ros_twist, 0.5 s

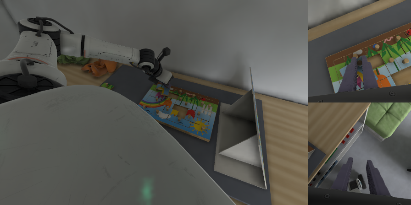R 360 -271 305, 22 -12 -97, -49 -87 0, 34. L 503 500 86, 56 14 -82, 24 -97 -1, 12. Base. Head 55 47. Camera 116 65 570, 39 56 -73, 82 -57 0

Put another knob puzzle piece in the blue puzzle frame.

right_twist: {linear: {x: 0.000, y: 0.000, z: 0.000}, angular: {x: 0.00, y: 0.00, z: 0.00}}
right_gripper: {position: 0.034}
left_twist: {linear: {x: -0.005, y: -0.238, z: -0.004}, angular: {x: 0.00, y: -0.02, z: -0.29}}
left_gripper: {position: 0.000}
cmd_vel: {linear: {x: 0.000, y: 0.000}, angular: {z: 0.000}}
head: {pan: 0.00, tilt: 0.00}
